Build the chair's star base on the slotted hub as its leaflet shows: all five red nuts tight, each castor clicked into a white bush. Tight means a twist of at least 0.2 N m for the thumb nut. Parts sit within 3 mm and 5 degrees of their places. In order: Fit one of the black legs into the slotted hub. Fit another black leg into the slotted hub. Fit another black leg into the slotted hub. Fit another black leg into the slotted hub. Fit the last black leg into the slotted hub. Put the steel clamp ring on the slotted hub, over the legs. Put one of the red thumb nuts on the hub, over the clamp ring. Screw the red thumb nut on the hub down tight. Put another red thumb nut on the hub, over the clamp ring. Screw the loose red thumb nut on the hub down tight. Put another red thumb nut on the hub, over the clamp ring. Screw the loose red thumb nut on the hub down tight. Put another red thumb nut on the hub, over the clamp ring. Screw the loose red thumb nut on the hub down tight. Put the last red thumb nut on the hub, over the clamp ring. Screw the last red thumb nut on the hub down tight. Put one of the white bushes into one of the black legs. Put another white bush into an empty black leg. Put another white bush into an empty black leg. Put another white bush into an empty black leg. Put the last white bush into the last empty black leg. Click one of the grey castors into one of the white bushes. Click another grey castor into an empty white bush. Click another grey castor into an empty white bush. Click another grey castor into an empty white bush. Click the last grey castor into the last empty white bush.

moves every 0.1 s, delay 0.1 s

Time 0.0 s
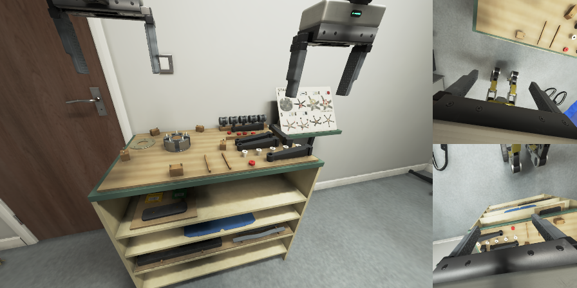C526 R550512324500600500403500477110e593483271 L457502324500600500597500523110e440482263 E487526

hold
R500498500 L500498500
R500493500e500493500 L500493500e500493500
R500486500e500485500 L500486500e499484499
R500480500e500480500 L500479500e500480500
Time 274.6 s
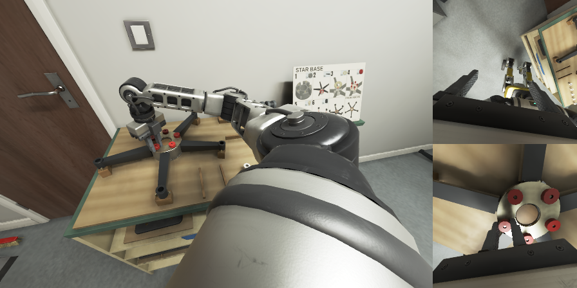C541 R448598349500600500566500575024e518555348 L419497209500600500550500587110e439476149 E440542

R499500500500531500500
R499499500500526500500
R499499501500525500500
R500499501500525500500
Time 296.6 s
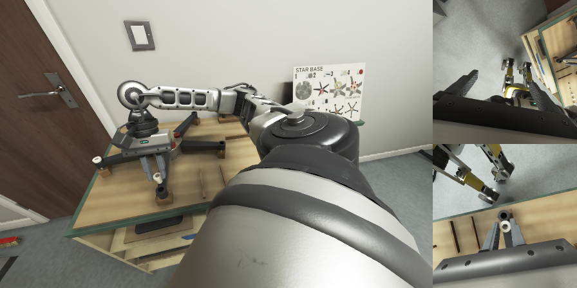C541 R463588308507594467402500480023e526552349 L419497209500600500550500587110e439476149 E440542

hold
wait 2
R500501498501500496500
R500501495502500491500
R500502491503500486500e472500497
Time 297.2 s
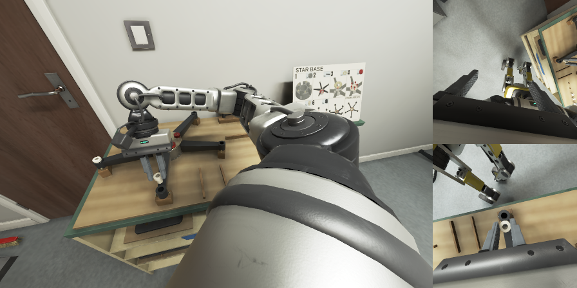C541 R464588307511594467402504480023e522552349 L420497209500600500550500587110e439476149 E440542

R501503489503500483500e469493497
R501502490503500485500e473490497
R500501493502500490500e482490498 L500500500
R500502497501500495500e490491499
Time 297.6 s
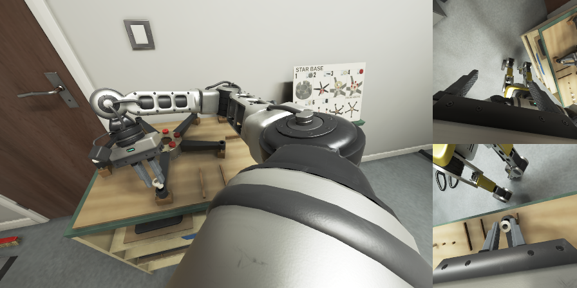C541 R464588303532590471406527480023e511549348 L419496209500600500550500587110e439476149 E440542

R500503499
R499503499e500495501
R498502499e499493501
R497500500
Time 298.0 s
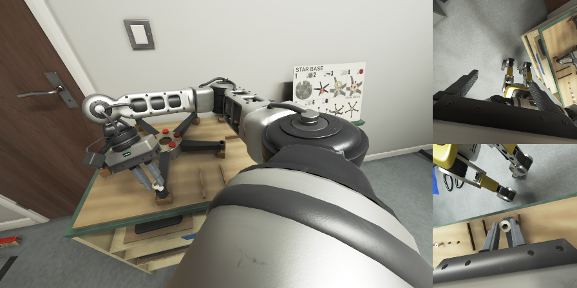C541 R464589302534590472406530481023e510547348 L419496209500600500550500587110e439476149 E440542

R498500500
R499501500499500505500
R500502500498500510500
R502502501497500514500
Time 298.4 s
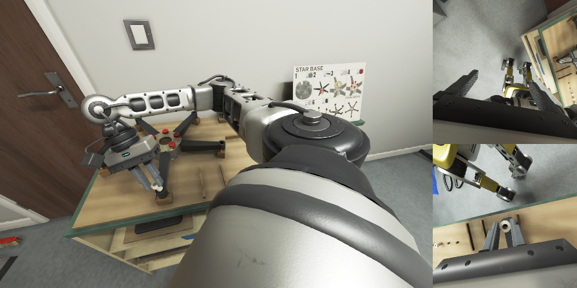C541 R463590302530591471405525480023e513546349 L419496209500600500550500587110e439476149 E440542

R503502501497500515500
R503502501497500514500
R503502501497500511500
R503502501499500506500
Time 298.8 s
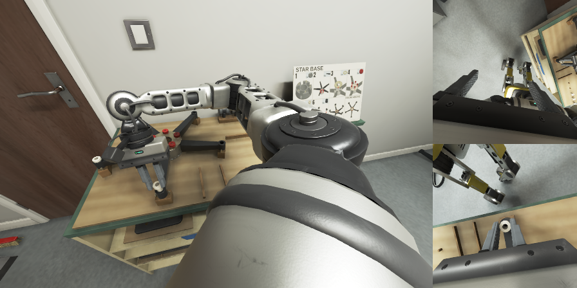C541 R464591303511594467402504480023e525546351 L419496209500600500550500587110e439476149 E440542

R502502500500500502500
R501502500
hold
hold
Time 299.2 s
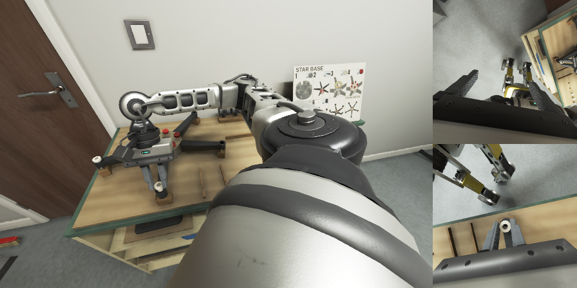C541 R465591303507594466402500480023e527546351 L419496209500600500550500587110e439476149 E440542

R501504500
R501507500
R501507500
R500505500
